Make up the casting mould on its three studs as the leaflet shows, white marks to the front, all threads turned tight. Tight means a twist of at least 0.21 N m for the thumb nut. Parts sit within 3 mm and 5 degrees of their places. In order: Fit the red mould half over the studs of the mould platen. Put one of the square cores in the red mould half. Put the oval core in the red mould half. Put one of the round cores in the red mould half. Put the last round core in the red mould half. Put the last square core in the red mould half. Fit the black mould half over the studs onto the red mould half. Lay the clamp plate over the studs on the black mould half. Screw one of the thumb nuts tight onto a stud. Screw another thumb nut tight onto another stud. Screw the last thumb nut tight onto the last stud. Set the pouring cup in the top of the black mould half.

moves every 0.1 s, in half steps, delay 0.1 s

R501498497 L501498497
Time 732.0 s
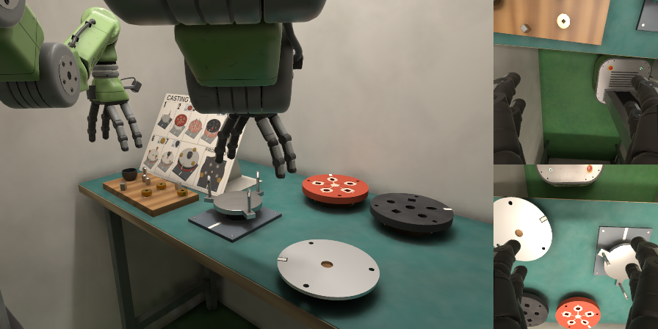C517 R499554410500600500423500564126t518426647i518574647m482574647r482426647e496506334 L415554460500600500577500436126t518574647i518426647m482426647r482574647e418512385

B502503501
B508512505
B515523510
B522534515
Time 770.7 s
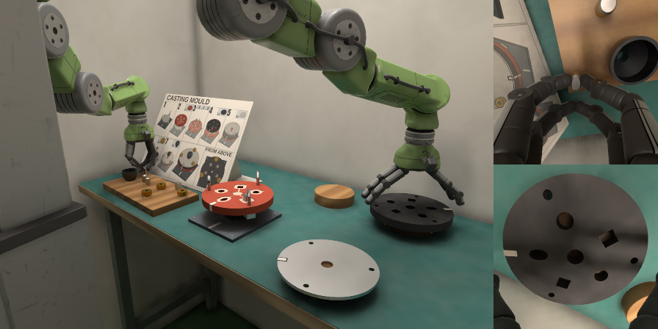C517 R593592441500600500400500507126t519399627i518602629m482602629r482399630e530500405 L407595533500600500417500444007t518511646i518488646m482494644r482506644e397525457

L529440464500480500500
L553444429500462500500
L570458407500448500500e508508432
L577470398498442501500e504506432
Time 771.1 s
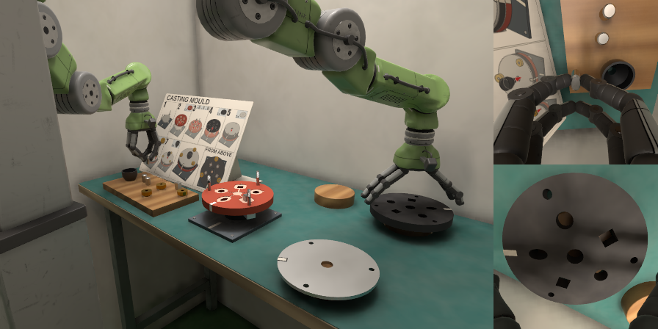C517 R592592441500600500400500507126t519399627i518602629m482602629r482399630e530500405 L413583526500600500426500433007t518511646i518488646m482494644r482506644e397525450

L577476398497442499500e499502437
Re501504502 L575478403497444499500
L571480407497446499500
L570480409497448499500
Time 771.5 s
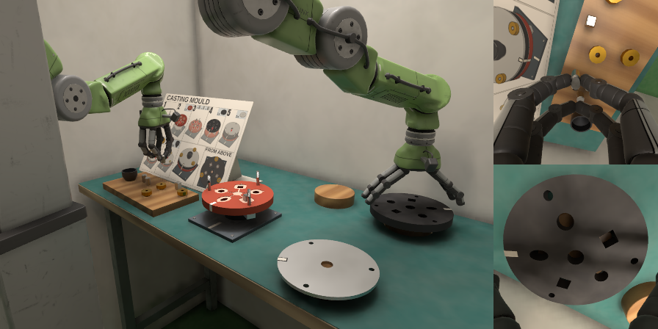C517 R593592441500600500400500507126t519399627i518602629m482602629r482399630e530500405 L430577505499600501460500408007t518511646i518488646m482494644r482506644e397525435

L573478404499446498500
L577478398499442498500
L581478395497440499500
L581476395497440499500
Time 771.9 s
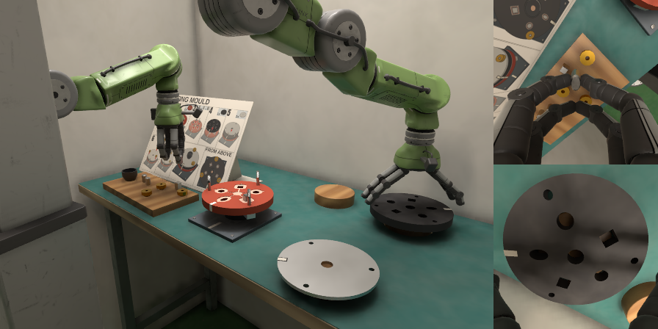C517 R593592441500600500400500507126t519399627i518602629m482602629r482399630e530501405 L446573485499600501500501400007t518511646i518488646m482494644r482506644e395522428

L581478395497440499500
L581484395497440499500e518486503
L580494393499440498500
L579508398499442498500
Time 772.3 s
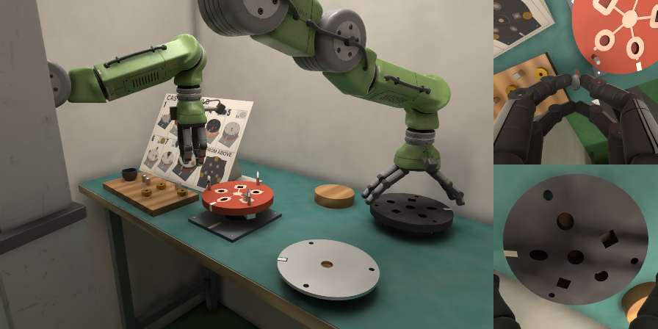C517 R593592441500600500400500507126t519399627i518602629m482602629r482399630e530501405 L464568462499600501543501410007t518511646i518488646m482494644r482506644e396517427

L564532415497452497500
L546552438497466497500
L523558466499480498500
L507552489499492498500
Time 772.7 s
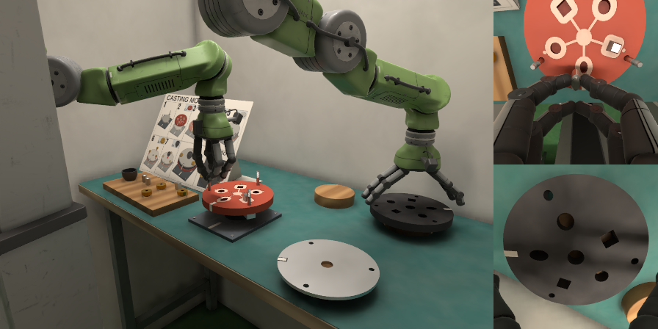C517 R593592441500600500400500507126t519399627i518602629m482602629r482399630e530501405 L478574444499600500571501430007t518511646i518488646m482494644r482506644e403517427

L497532499
hold
hold
hold
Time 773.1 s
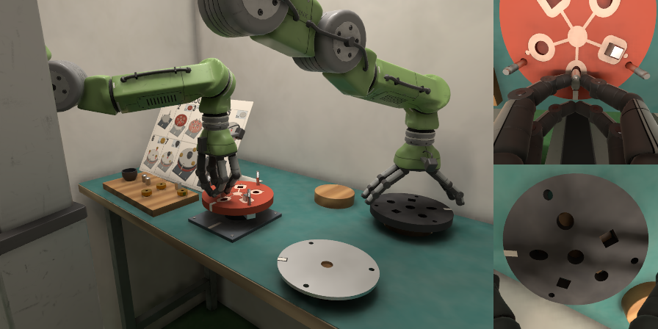C517 R593592441500600500400500507126t519399627i518602629m482602629r482399630e530501405 L479582443500600500573500432007t518511646i518488646m482494644r482506644e403518427

L499508498
L500516500500502500500
L500518500
L497516499
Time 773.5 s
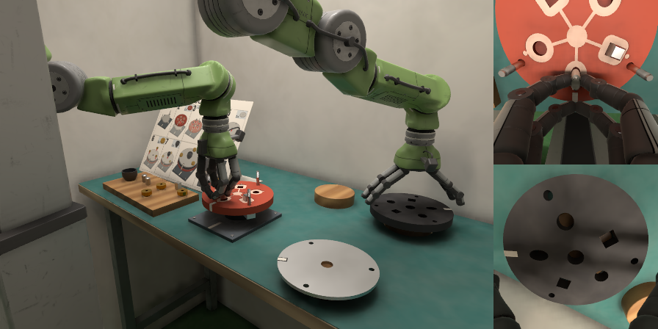C517 R593592441500600500400500507126t519399627i518602629m482602629r482399630e530501405 L479583443500600500573500432007t518511646i518488646m482494644r482506644e403519427

L497510499
hold
hold
hold
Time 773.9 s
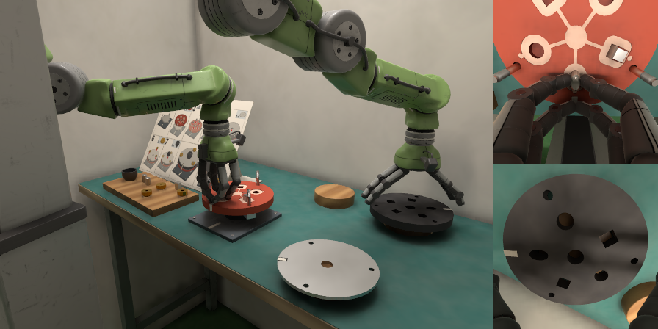C517 R593592441500600500400500507126t519399627i518602629m482602629r482399630e530501405 L479585443500600500573500432007t518511646i518488646m482494644r482506644e403519427

L498500501500500500500
hold
hold
hold
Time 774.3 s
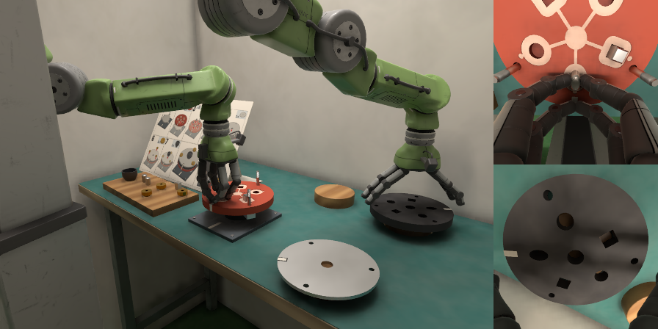C517 R593592441500600500400500507126t519399627i518602629m482602629r482399630e530501405 L479585443500600500573500431007t518511646i518488646m482495644r482506644e403520427

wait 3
Lm500509495r500491496
Lt500490496i500515494m500508496
Lt500495498i500508497m500503498r500497498
Lt500501500i500500501m500498500r500502500
Li500499500m500498500r500503500
L497500499t500502500i500498500m500497500r500503500
Lt500502500i500497500m500497500r500503500
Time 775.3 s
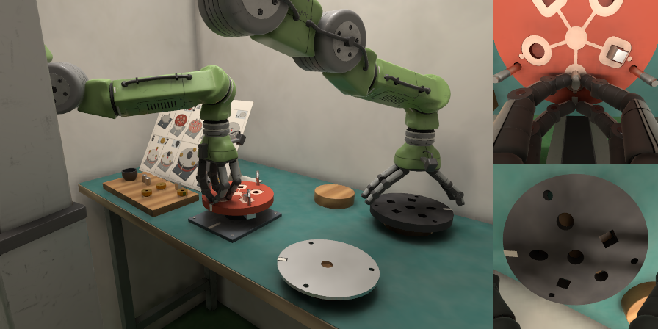C517 R593592441500600500400500507126t519399627i518602629m482602629r482399630e530501405 L479585443500600500573500432010t518512646i518487646m482492644r482508644e403520427

Lt500503500i500496500m500497500r500503500
Lt500509500i500491500m500491502r500509502
Lt500510500i500490500m500490502r500509502
Lt500509500i500491500m500491502r500508502
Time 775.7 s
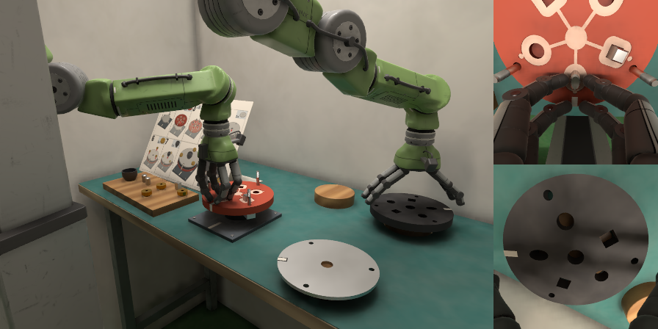C517 R593592441500600500400500507126t519399627i518602629m482602629r482399630e530501405 L479585443500600500573500432020t518518646i518482646m482486645r482514645e403520427

Lt500506500i500493500
L498484501t500501501i500499501r500503501
L496462501t500497499i500505499m500504499r500496499
L481446519500494500500t500491498i500513497m500511497r500489497
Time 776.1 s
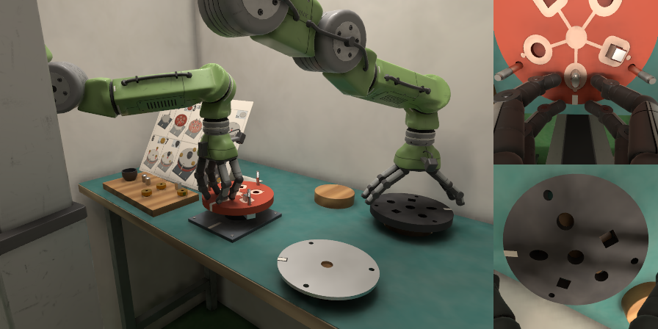C517 R593592441500600500400500507126t519399627i518602629m482602629r482399630e530501405 L479583443500600500573500431033t518524646i518475646m482480646r482520646e403519427

L455444545500486500500t500488496i500517494m500516494r500484494
L437458572500482500500t500502501i500498501m500497501r500503501
L423482589500478500500t500505502i500493503m500490503r500511503
L417502595500474500500i500491504m500488504r500512504
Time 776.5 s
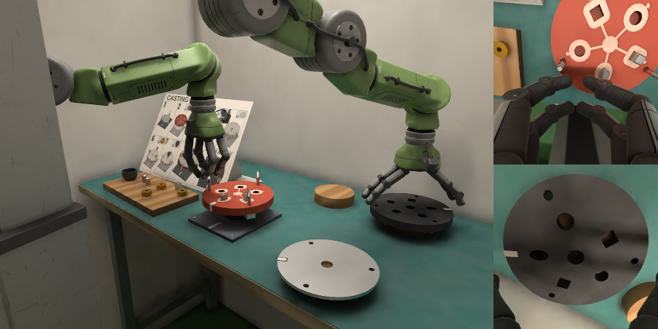C517 R593592441500600500400500507126t519399627i518602629m482602629r482399630e530501405 L469573455501600500580499439017t518518645i518485644m482488644r482512644e398516427

L415514596501474502500t500501501
Re503496501 L417522595501476502500e491516497
L418526595503476501500
L417526591503474501500
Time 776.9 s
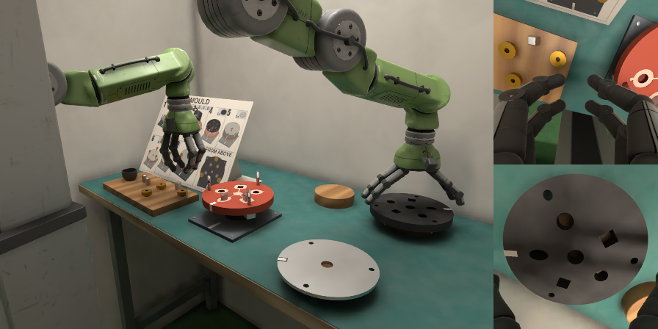C517 R593592441500600500400500507126t519399627i518602629m482602629r482399630e530501405 L452577475501600499589499455026t518521646i518479647m482479646r482520647e393517426

L415526583503476501500
L415524570503478501500
L415522558503480501500
L418520546503482501500
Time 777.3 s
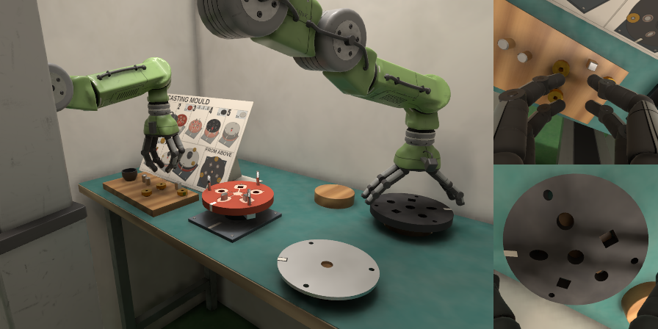C517 R593592441500600500400500507126t519399627i518602629m482602629r482399630e530500405 L434582492501600499596499472026t518521646i518479647m482479646r482521647e393519427

L421518537503484501500
L437524526503488501500
L459532515501492502500
L477528507
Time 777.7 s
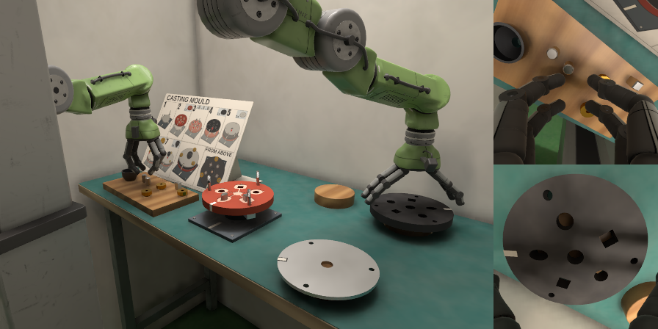C517 R593592441500600500400500507126t519399627i518602629m482602629r482399630e530500405 L420587499501600500598499482026t518521646i518479647m482479646r482521647e393520427

L491512505503498501500
hold
L499500498
hold
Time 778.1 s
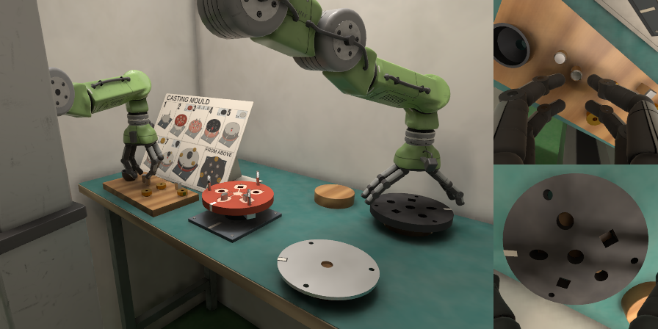C517 R593592441500600500400500507126t519399627i518602629m482602629r482399630e530500405 L418589500500600500599500483026t518521646i518479647m482479646r482521647e393521427

L497506499
L497518499
L498524501
L499524498
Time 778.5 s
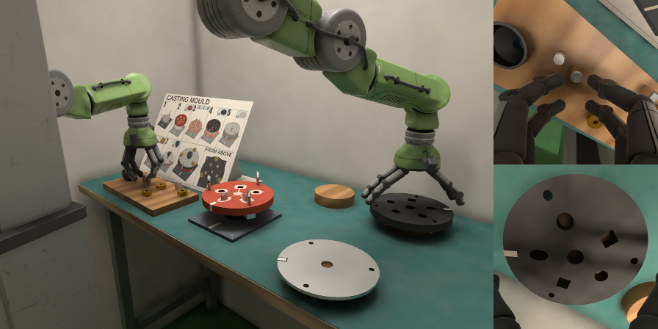C517 R593592441500600500400500507126t519399627i518602629m482602629r482399630e530500405 L418592500500600500599500483026t518521646i518479647m482479646r482521647e393522427

L499516498
hold
L497500499
L497500499
hold
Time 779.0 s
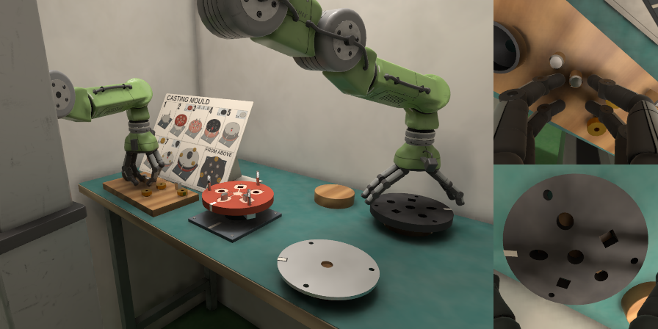C517 R593592441500600500400500507126t519399627i518602629m482602629r482399630e530500405 L418595500500600500599500483026t518521646i518479647m482479646r482521647e393523427

hold
Lt500497500i500503500m500503500r500497500
Lt500495500i500505500m500505500r500495500
Li500505500r500495500
Lt500495500i500505500m500505500r500495500
Lt500496500i500505500m500505500r500495500
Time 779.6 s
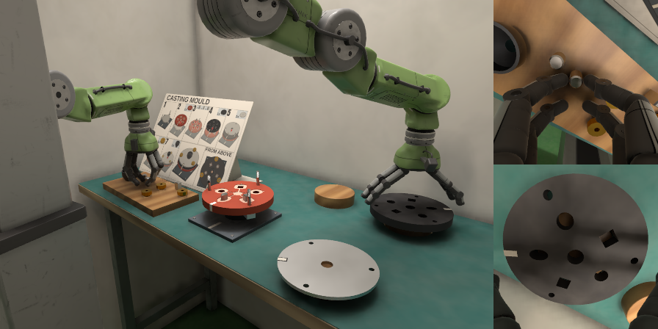C517 R593592441500600500400500507126t519399627i518602629m482602629r482399630e530500405 L418595500500600500599500483016t518516646i518484647m482484646r482516647e393523427

Lt500497499i500504499m500504499r500496499
Lt500494497i500510496m500509496r500491496
Lt500490496i500516493m500513494r500486494
L497494499t500490495m500512494r500488494
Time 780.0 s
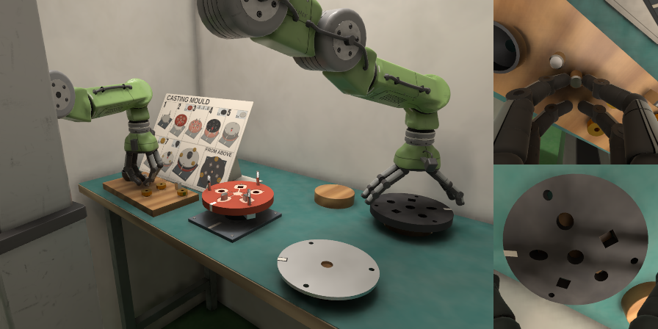C517 R593592441500600500400500507126t519399627i518602629m482602629r482399630e530500405 L418595500500600500599500483012t518514646i518486646m482491644r482509644e393523427

L498470501t500489495i500516493m500509496r500491496
L506448498499506498500t500489496
Re503496501 L530442497499530498500i500517493m500508497e504494507
L558452490500554500500
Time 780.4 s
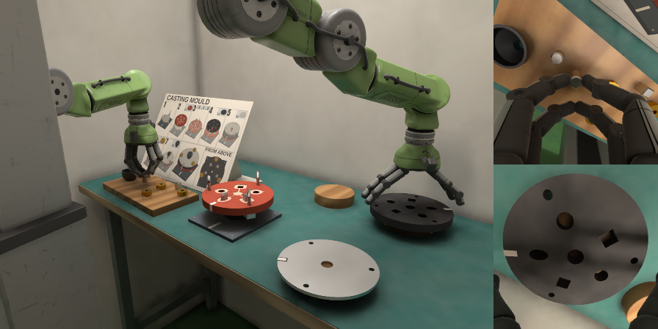C517 R593592441500600500400500507126t519399627i518602629m482602629r482399630e530500405 L420588500500600500598500479011t518513646i518487646m482494643r482506643e393521427

L581466490500576500500
L594478485498588501500
L598484478500594500500
L596484466499598498500
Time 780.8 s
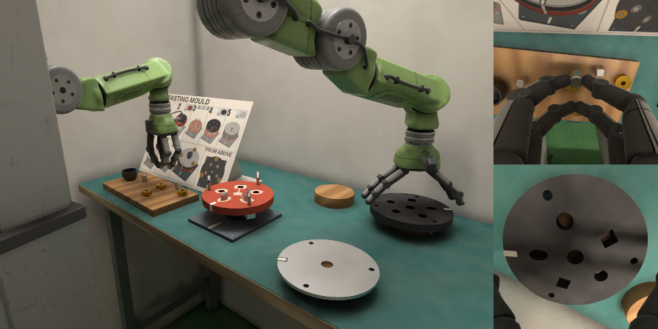C517 R593592441500600500400500507126t519399627i518602629m482602629r482399630e530500405 L438581497499600500570501428011t518513646i518487646m482494643r482506643e396521431

L593484456499600498500
L589484449499600498500
L588484445497598499500
L588484445497600499500
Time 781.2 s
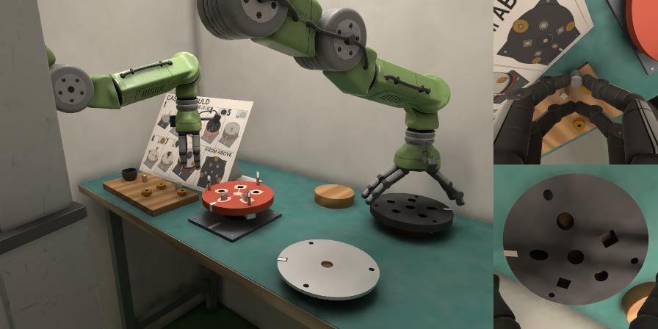C517 R593592441500600500400500507126t519399627i518602629m482602629r482399630e530500405 L458578487500600501502501400011t518513646i518487646m482494643r482506643e401520434

L586484448499600498500
L586484448499598498500
L588482445497598499500
L588482445497598499500
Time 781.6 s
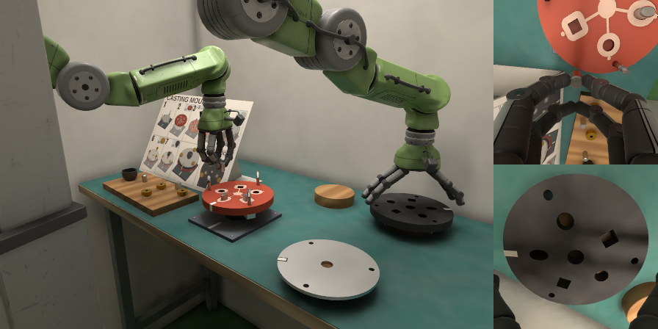C517 R593592441500600500400500507126t519399627i518602629m482602629r482399630e530500405 L478575476500600500434500425011t518513646i518487646m482494643r482506643e410519436

L586484446499600498500
L583488449499596498500
L569510458499578498500
L549532468499558498500
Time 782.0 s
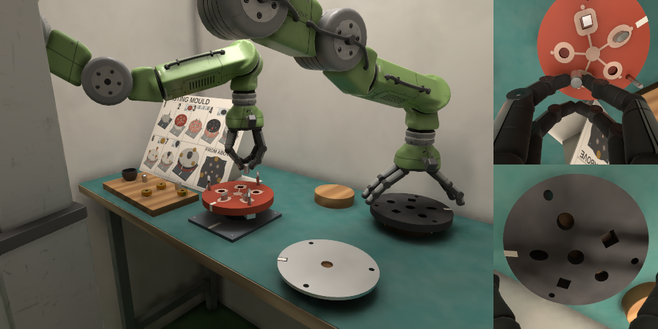C517 R593592441500600500400500507126t519399627i518602629m482602629r482399630e530500405 L497572465500600500401500487011t518513646i518487646m482494643r482506643e423517437

L522544483499530498500
L503544495
L496526501
hold
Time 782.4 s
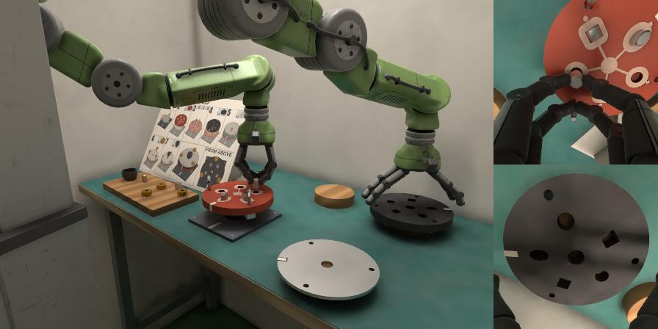C517 R593592441500600500400500507126t519399627i518602629m482602629r482399630e530500405 L502581461499600500400500507011t518513646i518487646m482494643r482506643e428518437

L496498501
hold
hold
L497500499
L497506499
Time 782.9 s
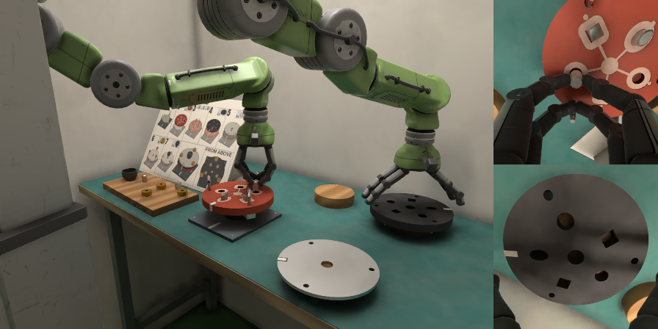C517 R593592441500600500400500507126t519399627i518602629m482602629r482399630e530500405 L502582462500600500400500507011t518513646i518487646m482494643r482506643e428519437

L498514501
L498516501
L497514499
L497508499
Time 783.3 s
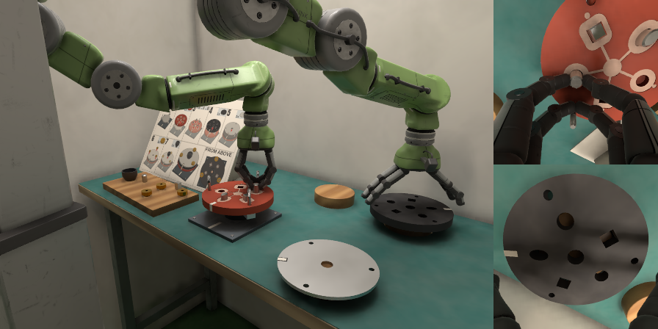C517 R593592441500600500400500507126t519399627i518602629m482602629r482399630e530500405 L502584462500600500400500507011t518513646i518487646m482494643r482506643e428519437

Le505508503
hold
hold
Lt500491496i500512495m500506497r500494497
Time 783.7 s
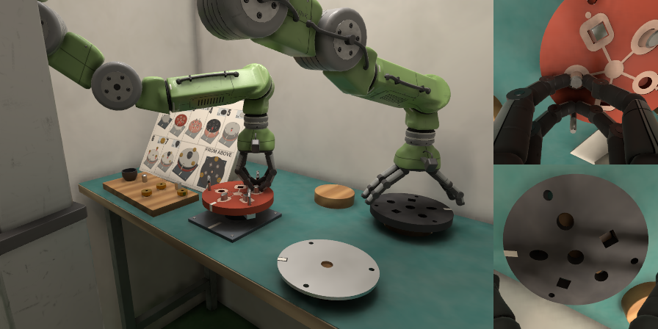C517 R593592441500600500400500507126t519399627i518602629m482602629r482399630e530500405 L502585461500600500400500507011t518513646i518487646m482494643r482506643e428520437

Lt500497499i500504499m500502499r500498499
Lt500501500i500499500m500499500r500501500
Lt500501500i500499500m500499500r500501500
Lt500502500i500498500m500498500r500502500
Lt500503500i500498500m500498500r500502500
Lt500506500i500494500m500493501r500508501
